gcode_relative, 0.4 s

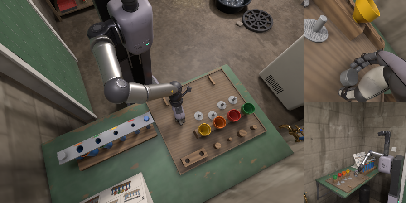R 474 17 26, 0 0 -100, 97 -23 0, 44, tips 12 11 104, 20 68 105, 5 68 106, -8 34 55. Base. Camera 616 -201 869, -33 15 -93, 49 87 -3

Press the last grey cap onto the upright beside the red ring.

G91 G1 X0.0 Y0.0 Z0.0 A0.0 B0.0 C0.0 S34.0
M100 (thumb) 0.1 4.7 0.0
M100 (index) 0.1 -4.7 0.1
M100 (middle) 0.0 -6.0 0.0
